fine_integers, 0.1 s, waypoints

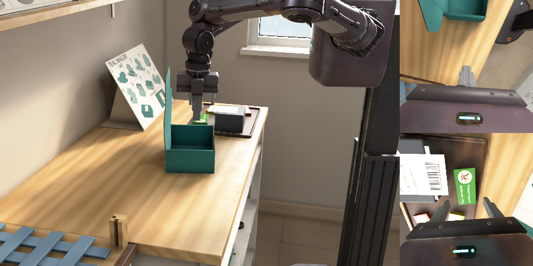R 492 -377 946, -1 0 -100, 100 -5 -1, 80. L 501 252 1103, 0 0 -100, -100 0 0, 0. Base. Camera 483 1500 1534, 1 -93 -36, -100 -1 2
49164,-37654,94611,-22685,-21629,97,8021,50104,25233,110331,22240,-22182,37,0,0,0,0

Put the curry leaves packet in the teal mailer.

49236,-37847,90594,-22812,-21538,27,7721,50106,25104,110332,22264,-22168,13,18,-43,-41,2
